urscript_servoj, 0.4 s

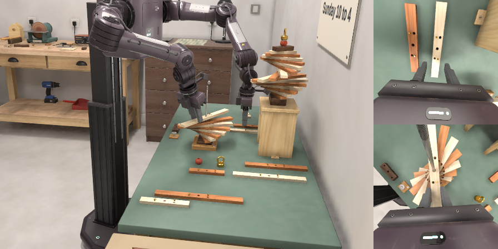R joints 81 61 -104 120 -51 -9 -107, 409 -143 131, 13 35 -93, 94 -35 0, 23. L joints 90 16 -127 73 -55 10 -14, 537 123 54, 0 0 -100, 27 -96 0, 44. Torso joints 827. Base. Camera 924 -1475 627, -36 87 -34, 92 39 2
servoj([1.4200, 1.0677, -1.8147, 2.0946, -0.8938, -0.1552, -1.8677]) # right
rq_move(202) # right
servoj([1.5744, 0.2859, -2.2103, 1.2763, -0.9535, 0.1768, -0.2502]) # left
rq_move(153) # left
set_torso([0.827])
set_base([0.000, 0.000, 0.0000])

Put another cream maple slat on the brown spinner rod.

servoj([1.4008, 1.0603, -1.8219, 2.0789, -0.8737, -0.1644, -1.8837]) # right
rq_move(153) # right
set_base([0.000, 0.000, 0.0004])
